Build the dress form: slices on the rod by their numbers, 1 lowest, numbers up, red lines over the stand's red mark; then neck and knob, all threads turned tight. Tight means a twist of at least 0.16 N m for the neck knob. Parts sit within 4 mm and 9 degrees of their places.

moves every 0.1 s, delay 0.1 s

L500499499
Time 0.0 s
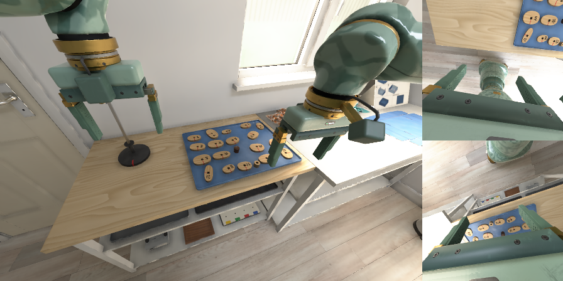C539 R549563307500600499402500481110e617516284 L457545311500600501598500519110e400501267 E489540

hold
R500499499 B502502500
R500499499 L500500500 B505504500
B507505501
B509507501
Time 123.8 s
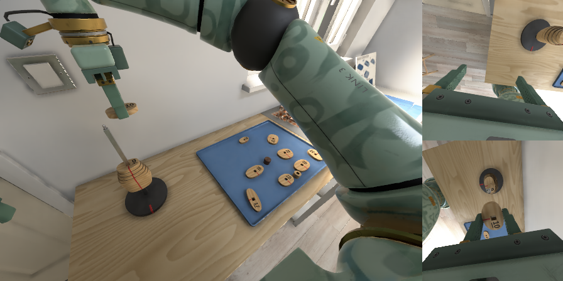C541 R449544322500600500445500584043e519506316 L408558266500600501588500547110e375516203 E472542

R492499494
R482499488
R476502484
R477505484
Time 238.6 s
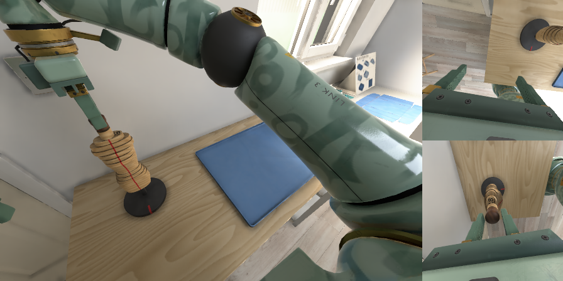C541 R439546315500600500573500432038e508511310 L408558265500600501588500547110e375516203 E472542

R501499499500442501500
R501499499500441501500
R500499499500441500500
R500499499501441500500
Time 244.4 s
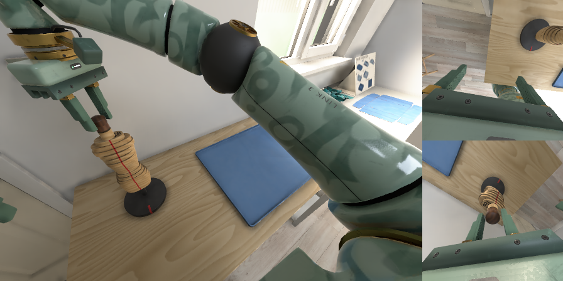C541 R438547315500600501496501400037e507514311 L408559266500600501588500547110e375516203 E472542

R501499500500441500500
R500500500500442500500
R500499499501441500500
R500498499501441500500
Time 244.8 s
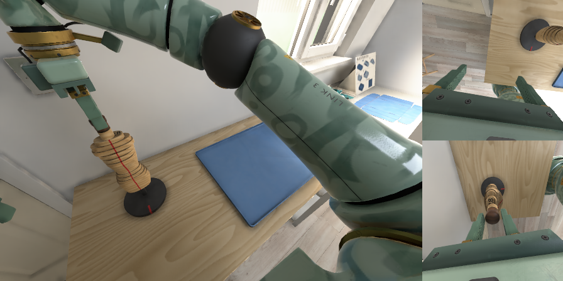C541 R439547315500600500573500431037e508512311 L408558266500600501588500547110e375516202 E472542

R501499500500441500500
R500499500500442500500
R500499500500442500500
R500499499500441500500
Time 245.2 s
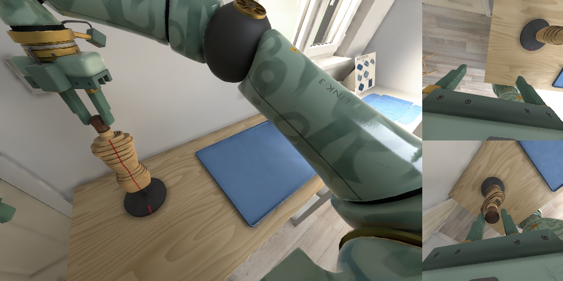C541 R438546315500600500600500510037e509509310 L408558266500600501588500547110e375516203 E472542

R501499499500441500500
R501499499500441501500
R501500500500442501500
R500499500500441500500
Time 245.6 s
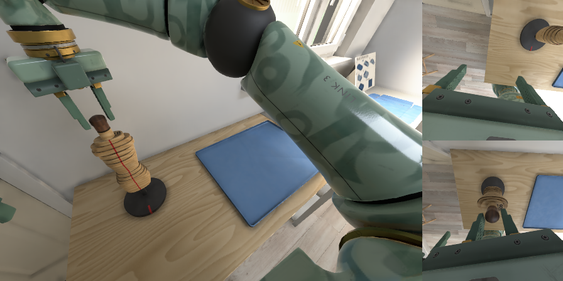C541 R439546315499600499558501582037e509507309 L408558266500600501588500547110e375516203 E472542

R500499499501441500500
R500499499500441500500e499500499
R501500500500441500500
R501500500500442500500
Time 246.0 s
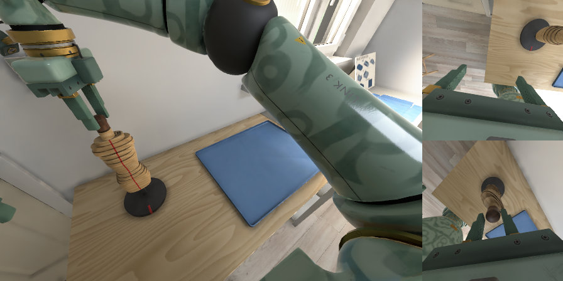C541 R439546315500600499476501597037e509506308 L408558266500600501588500547110e375516203 E472542

R501499500500442500500
R500499499500442500500
R500499499501441500500
R500499500501441500500
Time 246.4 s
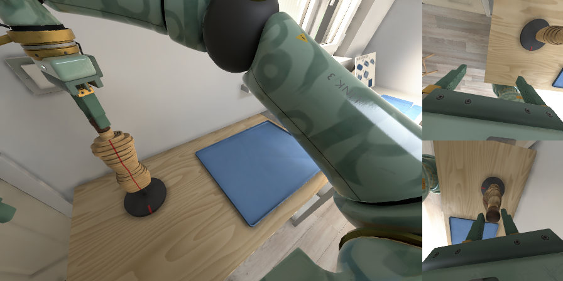C541 R439547315500600499411501546037e509505307 L408558266500600501588500547110e375516203 E472542

R501499500500441500500
R501500499500445500488
R501500500500463500500
R500499500500487500500
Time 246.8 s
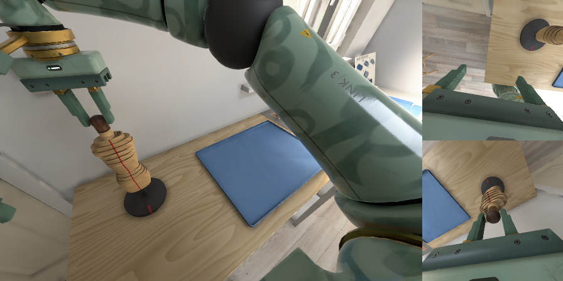C541 R439547315500600500405500468029e510504307 L408558266500600501588500547110e375516203 E472542

R501499500500519500500
R501499500500545500500
R502499500500557500500
R502499500500560500500e500504503
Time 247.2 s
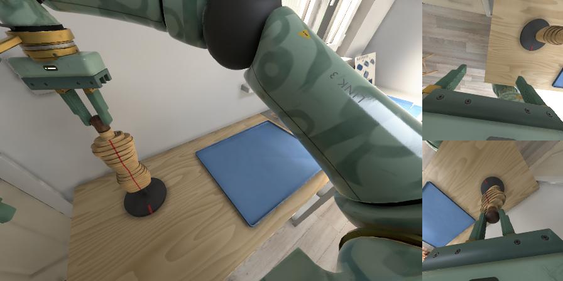C541 R438547315500600500400500502028e509504307 L408559266500600501588500547110e375516203 E472542

R502499500499560500500
R502499499499560500500
R502499499500560500500
R502499499500560500500
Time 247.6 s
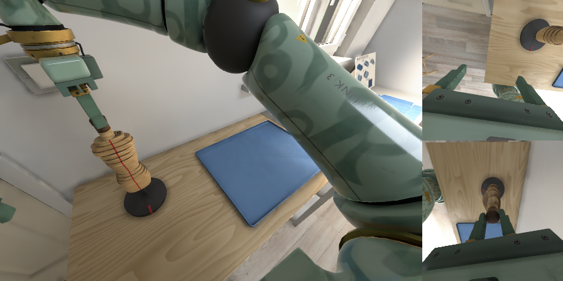C541 R438547315500600499436500577029e509505307 L408558266500600501588500547110e375516203 E472542

R502499500500560500500
R502499500500559500500
R502499499500559500500
R502499499499560500500e500506504
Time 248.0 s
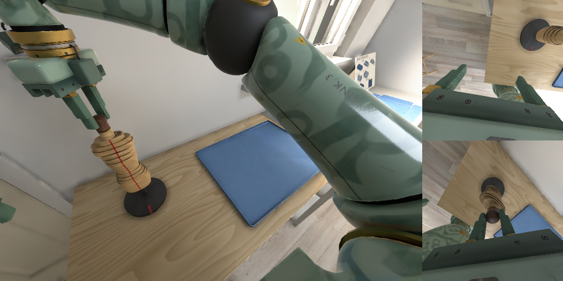C541 R438547315499600500516500599029e510506308 L408558266500600501588500547110e375516203 E472542

R502499499499560500500
R502499499499560500500
R502499499500559500500
R502499499500559500500
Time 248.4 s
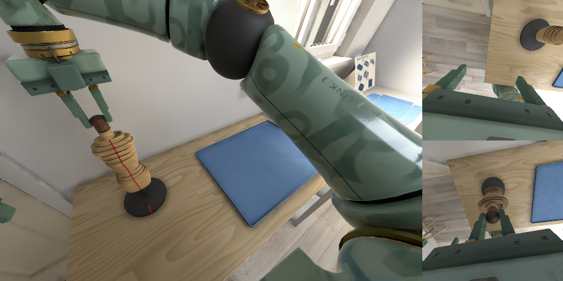C541 R438547315499600500585501552029e510508309 L408558266500600501588500547110e375516203 E472542

R502500499499559500500
R502500499499560500500
R502500499499560500500
R502500499499560499500e496509502
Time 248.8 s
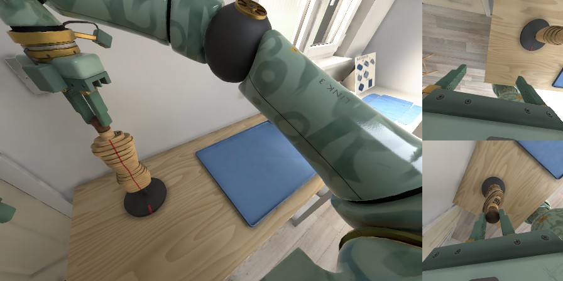C541 R438547315499600500596501470029e509509310 L408558266500600501588500547110e375516203 E472542

R502500499499559499500
R502500499500559500500
R502500499500559500500
R502500499499560500500
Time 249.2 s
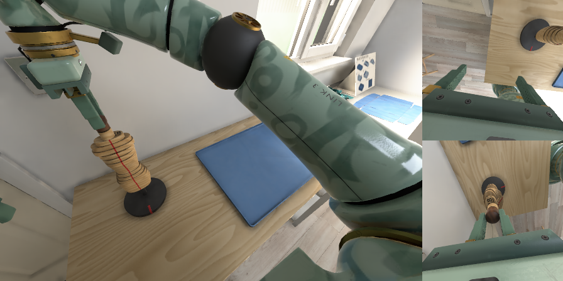C541 R438546315499600501541501409029e508512311 L408558266500600501588500547110e375516203 E472542

R502500499499559500500
R502500499499555499510
R502500499499537499509
R502500499499517500500
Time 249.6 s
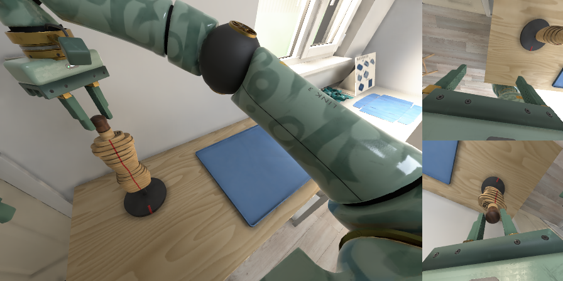C541 R439547315501600501462501407039e507514311 L408558266500600501588500547110e375516203 E472542

R500500500500505500500
R500500500
hold
hold
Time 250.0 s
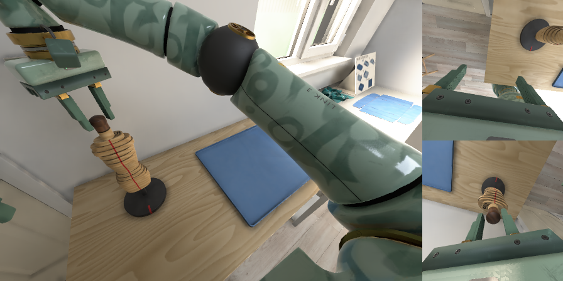C541 R439547315501600501455501411038e507515311 L408558266500600501588500547110e375516203 E472542

hold
hold
R500499499500476500500
R500499499500453500500
R501499500500443500500
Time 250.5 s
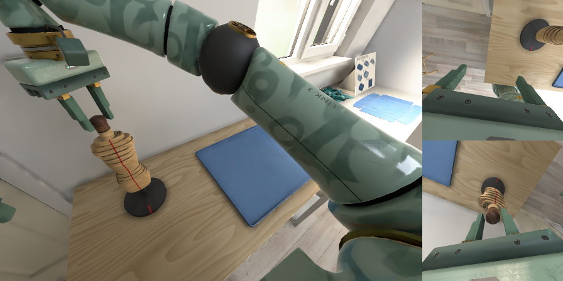C541 R439547315501600501476501403038e507514311 L408558266500600501588500547110e375516203 E472542

R501499500500441500500
R500499500500441501500
R500499500500441501500
R501499499500442500500
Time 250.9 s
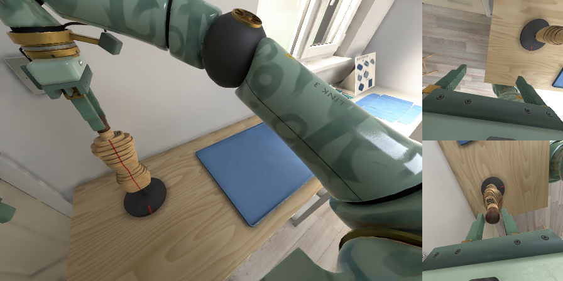C541 R439547315500600500557500418038e508511310 L408558266500600501588500547110e375516203 E472542

R501499499500441500500e501496499
R500499499501441500500
R500499500500442500500
R500499500500442500500
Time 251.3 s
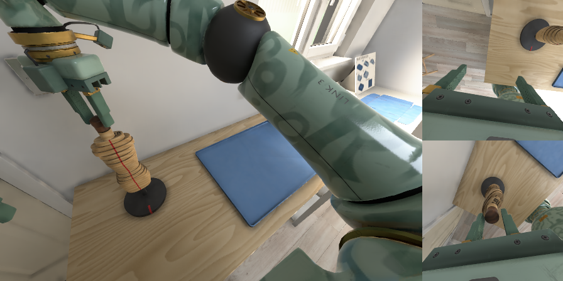C541 R439547315500600500599500489038e509510310 L408559266500600501588500547110e375516203 E472542

R500499499500442500500
R501499499501441500500
R501499500500441501500
R501500500500441500500e502499500
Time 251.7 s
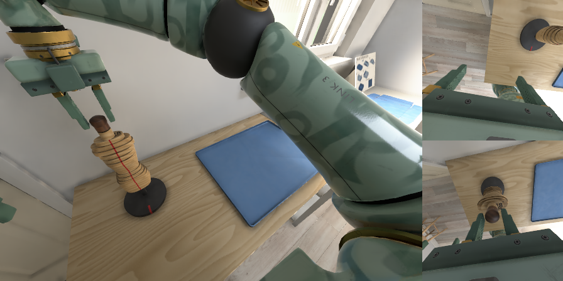C541 R439547315500600500574500568038e509507309 L408559266500600501588500547110e375516203 E472542

R500499500500442500500
R500499499500441500500
R500499499500441500500
R501499499500441500500
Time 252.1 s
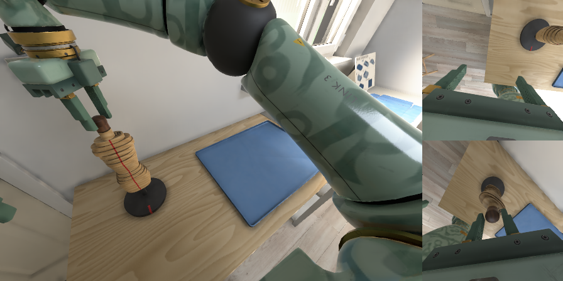C541 R439547315500600499497501600038e509506308 L408559266500600501588500547110e375516203 E472542

R501500500500442500500
R500499500500442500500
R500499500500441500500
R500499499500441500500
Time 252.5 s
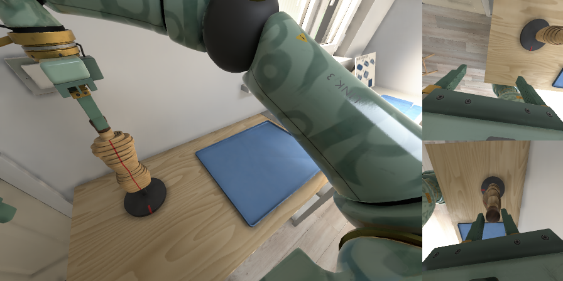C541 R439547315501600500423501564038e509505307 L408559266500600501588500547110e375516203 E472542

R501500499500441500500
R501500500500441500500
R500499500500445500488
R500499499500463500500
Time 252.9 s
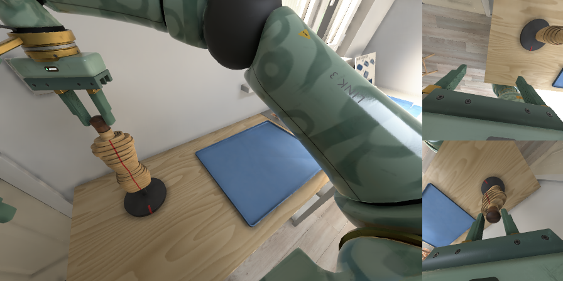C541 R439547315501600500401501484038e509504307 L408559266500600501588500547110e375516203 E472542

R501499499500487500500
R502499499500519500500e500504503
R502499499500545500500
R502499499500557500496
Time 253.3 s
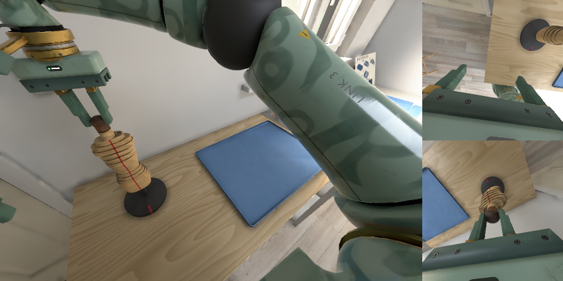C541 R439547315501600500402501481029e509504306 L408558266500600501588500547110e375516203 E472542

R502499499500560500500
R501499499500560500500
R501499499499560500500
R502499499500560501500
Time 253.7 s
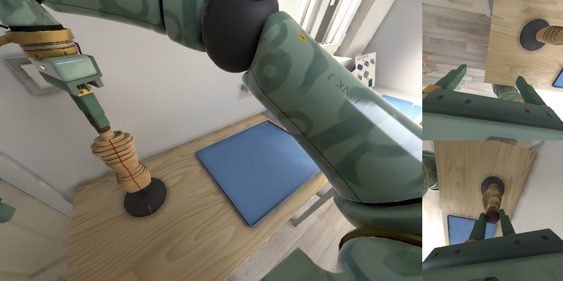C541 R438547315501600500421501561029e509505307 L408558266500600501588500547110e375516203 E472542

R502499499500560500500
R502499499500560500500
R501499499500559500500
R501500499499559500500
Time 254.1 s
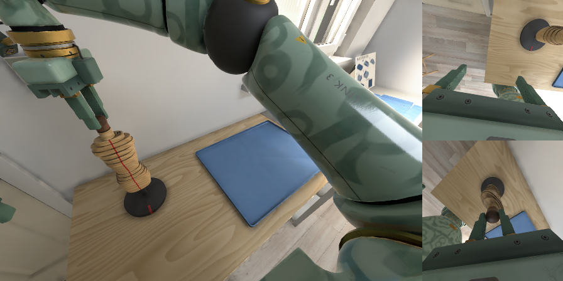C541 R438547315500600500495500600029e510506308 L408558266500600501588500547110e375516203 E472542

R501500499500559500500e499507504
R502500500500559500500
R502500500499559500500
R501500500499559500500
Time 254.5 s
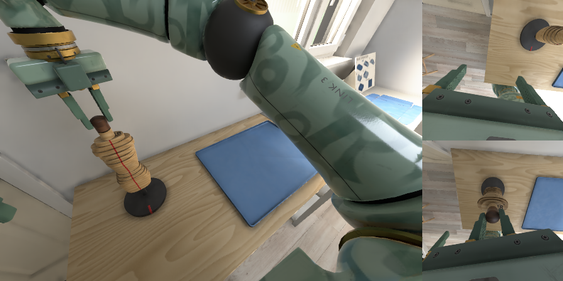C541 R438547315499600500572500569029e509508309 L408559266500600501588500547110e375516203 E472542

R501500500500559500500
R501500500500559500500
R502500500500559500500
R502500500500559500500
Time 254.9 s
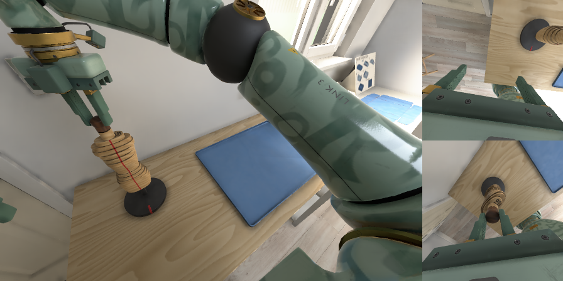C541 R438547315499600500600501491029e509509310 L408559266500600501588500547110e375516203 E472542

R502500500500559500500
R502500500500559500500
R502500500500559500500
R502500500500559500500
